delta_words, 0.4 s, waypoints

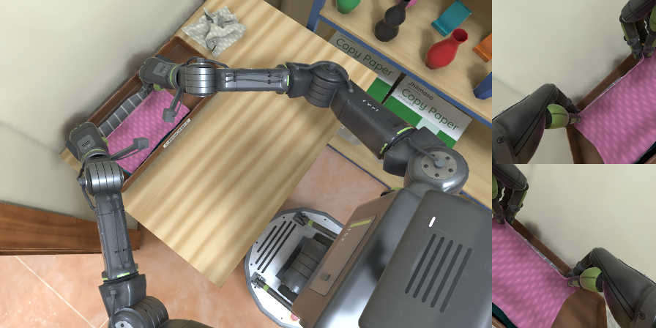R -239 818 424, -26 95 14, -84 -30 45, 0, tips 14 42 126, 21 54 127, 4 53 126, -13 47 122, -28 49 109. L -366 820 274, -18 96 23, 58 29 -76, 0, tips 15 -41 126, 21 -51 126, 5 -49 126, -12 -47 122, -27 -48 110. Base. Camera 933, 1 97 25, 100 -1 0

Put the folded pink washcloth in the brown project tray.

R right 14 down 20 near 11 tipnear 1 ccw 1 tipright 2t503521493i499487496m501494497r500500500l500500500 L right 16 down 20 near 12 tipnear 2 ccw 1 tipright 2t502480493i499513496m500507496r500499500l500500500 B500500500
